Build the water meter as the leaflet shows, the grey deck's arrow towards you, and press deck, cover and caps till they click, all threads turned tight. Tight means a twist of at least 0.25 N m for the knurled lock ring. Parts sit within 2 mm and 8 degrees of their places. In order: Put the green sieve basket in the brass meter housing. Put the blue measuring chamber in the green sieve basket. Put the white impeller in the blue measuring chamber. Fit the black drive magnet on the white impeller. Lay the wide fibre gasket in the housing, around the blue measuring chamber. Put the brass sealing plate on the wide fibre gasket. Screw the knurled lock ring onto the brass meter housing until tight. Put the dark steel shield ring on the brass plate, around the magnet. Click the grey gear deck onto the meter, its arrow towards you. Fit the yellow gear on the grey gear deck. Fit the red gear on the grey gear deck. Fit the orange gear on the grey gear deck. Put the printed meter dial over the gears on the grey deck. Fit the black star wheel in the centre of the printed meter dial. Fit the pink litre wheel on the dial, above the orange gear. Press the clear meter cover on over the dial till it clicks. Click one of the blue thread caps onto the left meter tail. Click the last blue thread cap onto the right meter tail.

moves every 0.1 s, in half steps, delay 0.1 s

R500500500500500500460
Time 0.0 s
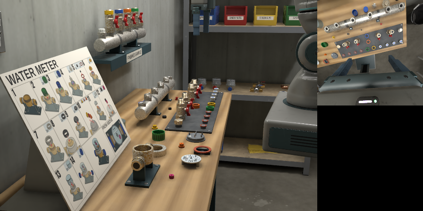C516 R536530599500600501538500592110e594443538

R494498490500500500460
R488496475500500500460
R474504448500500500478
R461520421
R453534402
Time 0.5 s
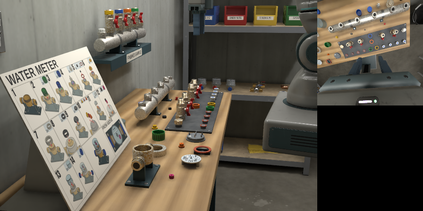C516 R531531588500600501538500592049e595443535

R452540396500498500500
R453540398
R451542399
R450542397
R450542397500498500500
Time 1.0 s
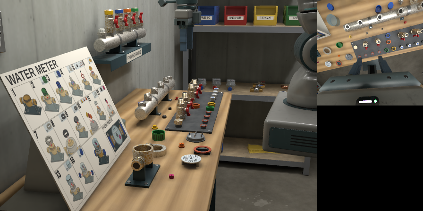C516 R517542560500600501537499593049e590443531

R452542396
R450540397
R451542399498498501500
R451544399
R453556407
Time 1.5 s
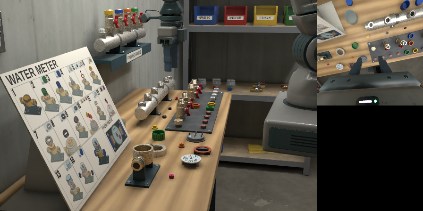C516 R503555530500600500536500593049e578447525

R459572417
R469592439500498500500
R482606462
R493606483
R500596496
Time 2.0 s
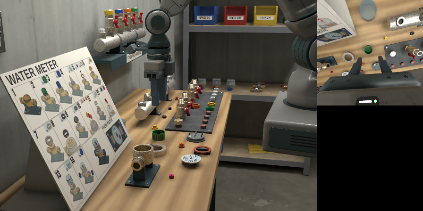C516 R497581518501600500535499594049e559457519

R501570502e458530492
R501542502e475520493
R500520500e489510497
R501510502e493506500
hold
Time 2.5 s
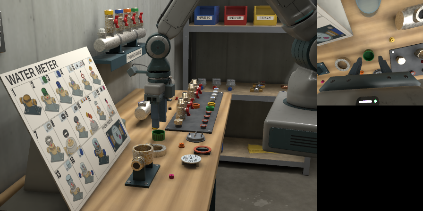C516 R497590518500600500535500594049e553463518

R500502500
hold
hold
hold
R499504498
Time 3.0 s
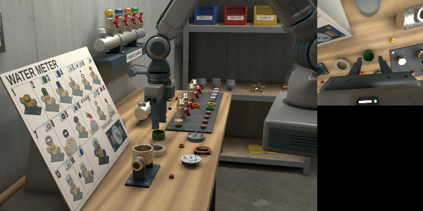C516 R497590518500600500535500594049e552463518

R497512495
R496520493
R497524495
R499520498
R500512500
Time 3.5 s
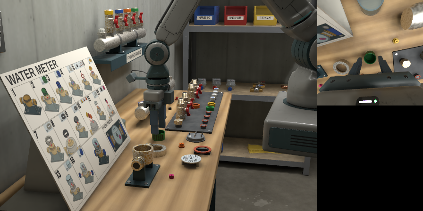C516 R496595517500600500535500594049e549465517

R500506500
hold
hold
R501500502500498500486
hold
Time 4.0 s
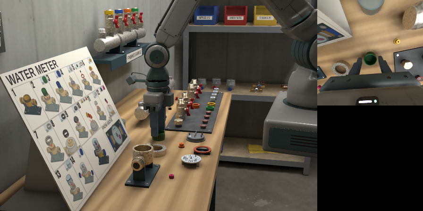C516 R496596517500600500534500594038e549466517

hold
hold
hold
hold
R499478498
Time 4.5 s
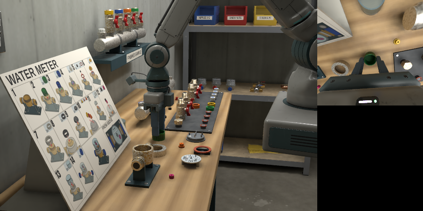C516 R497595517500600500534500594038e549466517

R498454492
R496430465
R492424433
R485438402500498500500
R482460385500496500500
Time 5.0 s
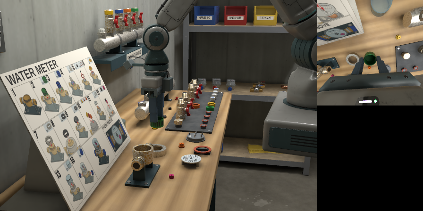C516 R494579501500600500533500594038e557460512

R482474377
R483478374500498500500
R483480374500498500500
R484482376500496500500
R485488386
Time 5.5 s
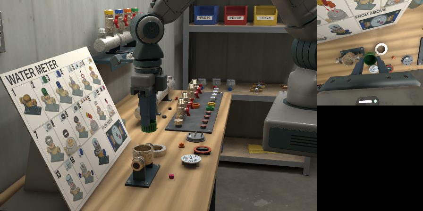C516 R490573470500600501531499595038e557464497

R486494404
R491504440
R496512472
R499512491
R500506496
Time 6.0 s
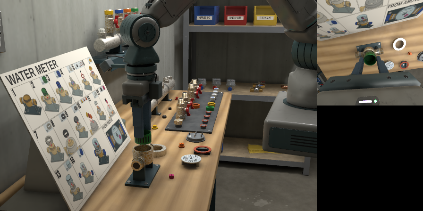C516 R488575456500600500531500595038e555470490

hold
hold
hold
hold
hold
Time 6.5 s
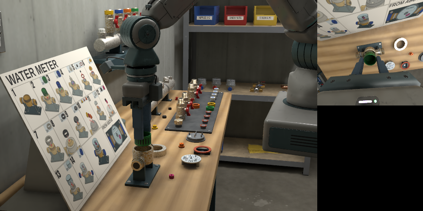C516 R488575456500600500531500595038e555470490

hold
hold
R500502500
R500504500
R500508500
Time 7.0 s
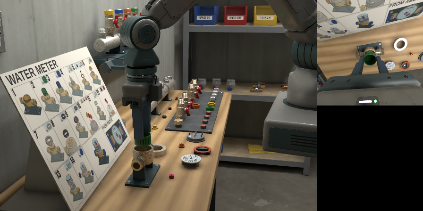C516 R488575456500600500531500595038e554470490

R500510500
R500510500
R500510500
R500510500
R500510500
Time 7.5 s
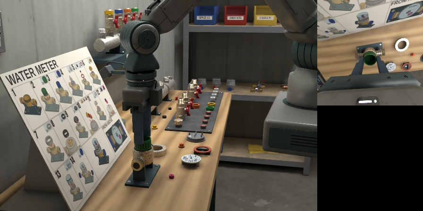C516 R488578455500600500531500595038e553471489

R500510500
R501510502
R501510502
R500510500
R500510500
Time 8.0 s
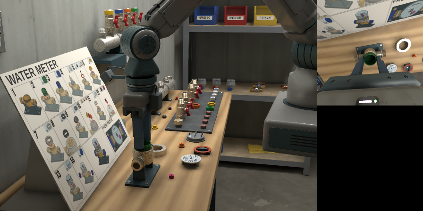C516 R488581455500600500531500595038e552472489

R500510500
hold
R500502500
hold
hold
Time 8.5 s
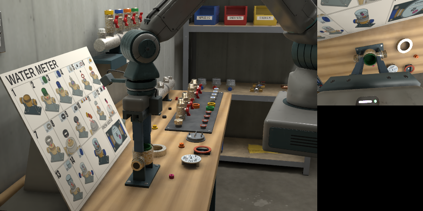C516 R488582455500600500531500595038e552473488

R500500500498500501506
hold
hold
hold
hold
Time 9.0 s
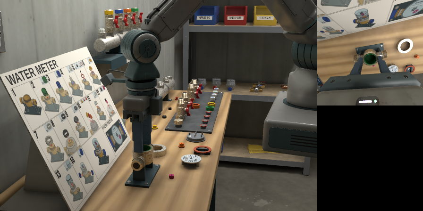C516 R488582455500600500531501595044e552473489

hold
R502490515
R506480534
R510472566500498500500
R514468593501498502500
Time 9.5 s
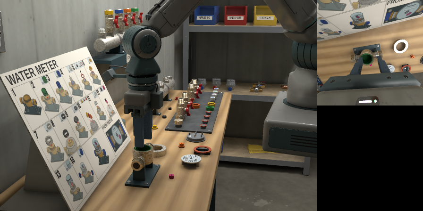C516 R489579462499600500530501595044e554468493

R516466611
R517468617501498502500
R514470617502498503500
R512470618502498503500
R510472617502498503500
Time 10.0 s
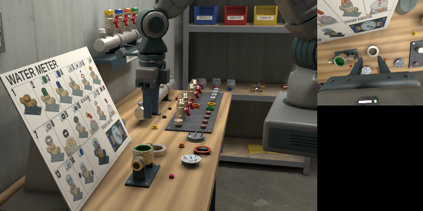C516 R493570493496600501529501596044e562457509

R506474619501498502500
R504478620501498502500
R503484621502498503500
R498492621502498503500
R493498620500498504500
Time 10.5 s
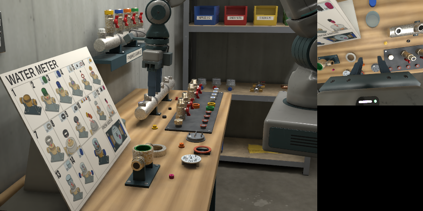C516 R494565526493600501527500596044e567453523

R489504622500498504500
R489510622502496503500
R487514621502496503500
R486516619503498505500
R487514621e479520547
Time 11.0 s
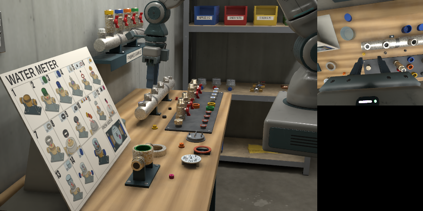C516 R490568561489599502524500597044e563455536

R488514620502498503500e476524551
R486516619500498504500e477528557
R485520617500498504500
R480536609
R473554594502498503500
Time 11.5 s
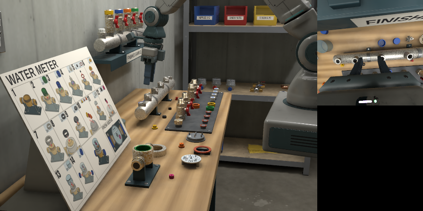C516 R486574590487599502522501597044e556464552

R470568564
R471568533
R476552511
R488532503
R496514500
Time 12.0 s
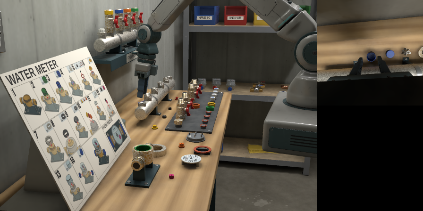C516 R480589599486599503522500598044e547476560

R497506499
R499504498
hold
hold
hold
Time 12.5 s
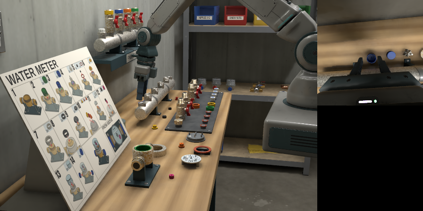C516 R480590599485599503522500598044e546477560

hold
R502504503
R505510504500502500500
R505518504
R502522503
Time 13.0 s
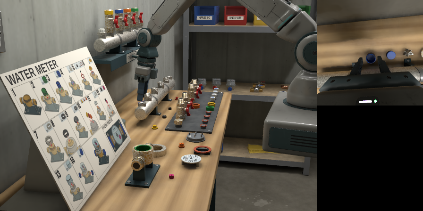C516 R480592600485599503523500597044e546478561

R498520501
R498514501
hold
hold
R500500500500500500486
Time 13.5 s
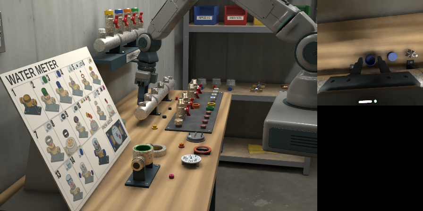C516 R480595600485599503523500597043e545480562

hold
hold
hold
hold
hold
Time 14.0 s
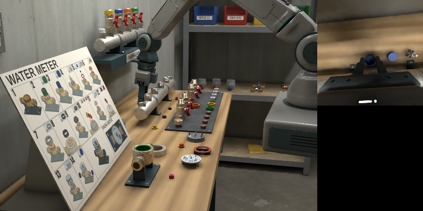C516 R480595600485599503523500597033e545480562

R502482499
R500464496501500502500
R497446490504500511500
R495438484505500520500
R496434477505500520500
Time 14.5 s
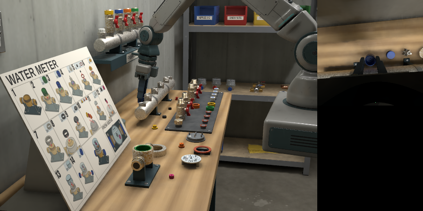C516 R480585598478597505523500597033e551472559

R498438469503500517500
R500450456
R507458448
R509464435498500492500
R510466425497500483500
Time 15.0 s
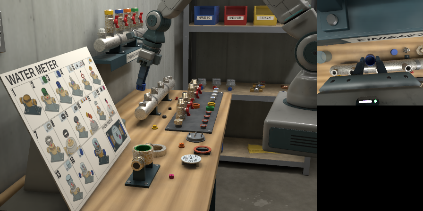C516 R481571585472596506523500597033e559461550

R511474403495500480500
R511480383495500480500
R510492374496500486500
R507500371
R507506371
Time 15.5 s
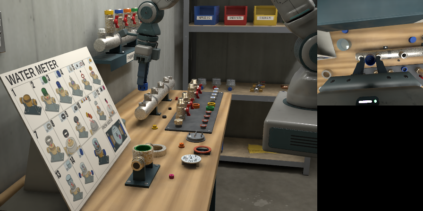C516 R483568555485599503523500597033e560457534

R504506371
R504506371
R505508372
R505506372500500500500
R504508371
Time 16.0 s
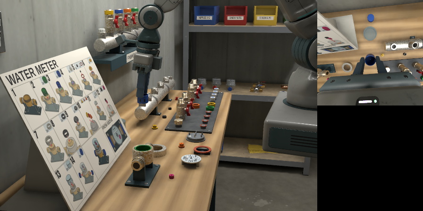C516 R484569517485599503523500597033e562456518

R504508371
R504508371
R505506372
R505506372
R504508371
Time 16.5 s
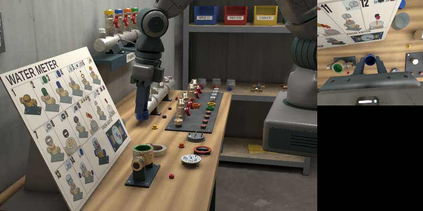C516 R486571485486599503523500597033e561459502

R503510373e499526431
R504510387
R504510403
R502510436
R501510465
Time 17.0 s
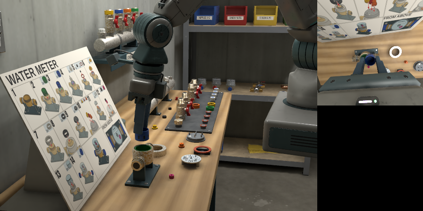C516 R487574458486599503523500597033e561466488

R501506486
R500504493
hold
R500500500
hold
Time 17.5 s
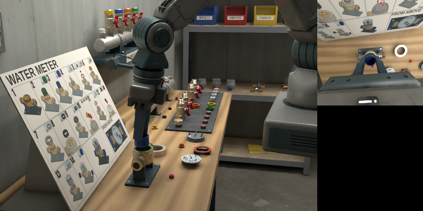C516 R487575455486599503523500597033e560467486

hold
hold
hold
hold
hold
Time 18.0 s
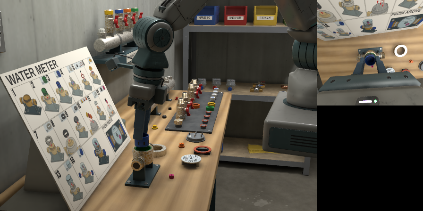C516 R487575456486599503523500597033e560467486

R503502501503500501500
R504504500
R504508500
R501510502
R501510502
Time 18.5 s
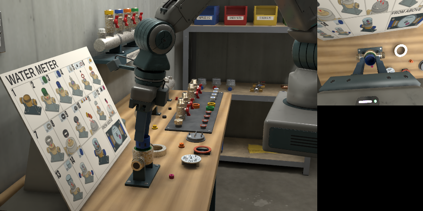C516 R487577456485599504523499597033e560468485

R500510500
R500510500
R500510500
R500510500
R500508500
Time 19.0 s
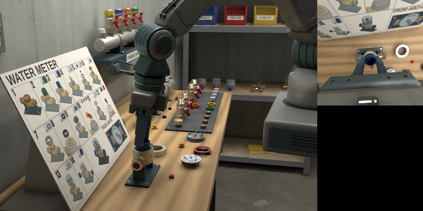C516 R487579455485599504523499597033e559469485

R500508500
R501510502
R500512500
R500508500
hold
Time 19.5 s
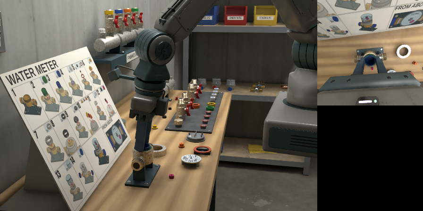C516 R487582455485599504523499597033e558470484

hold
hold
R500500500500500500506
hold
hold
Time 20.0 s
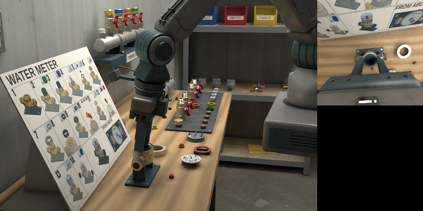C516 R487582455485599504523499597039e558470484

hold
hold
hold
R501480506
R501462518500500500478
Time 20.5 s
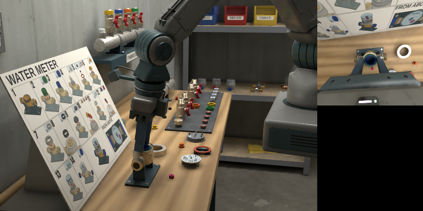C516 R487581456485599504523499597039e559469485

R508456553
R513464587501500502500
R516476611
R518490619499500503500
R518498623
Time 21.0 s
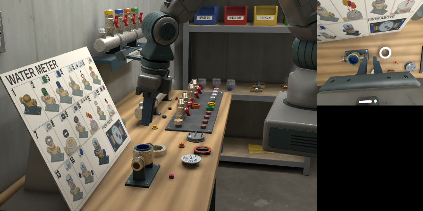C516 R490573479484599504523500597017e564459498

R518498623501500502500
R517498622502500503500
R517500622
R518500623501500502500
R517498622501500502500
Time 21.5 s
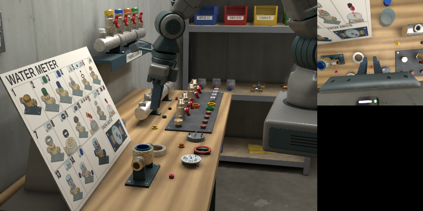C516 R496573515481598505522500597017e568453514

R517498622502500503500
R513500622
R508500622502502503500
R502498624
R497498622500500504500
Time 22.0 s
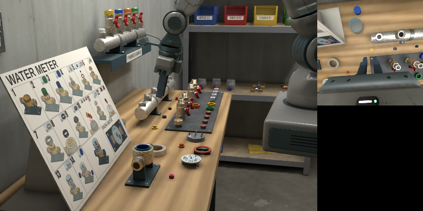C516 R498572548478597506523499597017e570451529

R490500623
R486500624502500503500
R485500622502500503500
R485498622
R483500623499500503500
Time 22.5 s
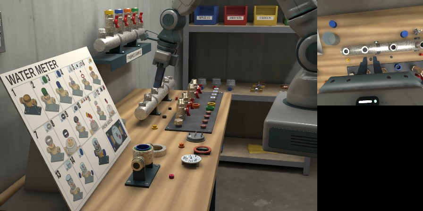C516 R494572581475597506523500597017e567455546

R483500623500500504500
R485500622
R485498622502500503500
R483500623502500503500
R484510620
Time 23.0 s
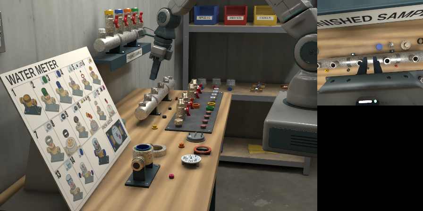C516 R490572611473596507522500597017e564464565

R485522615501500502500
R485544590502500503500
R487558558
R492550526
R495530507
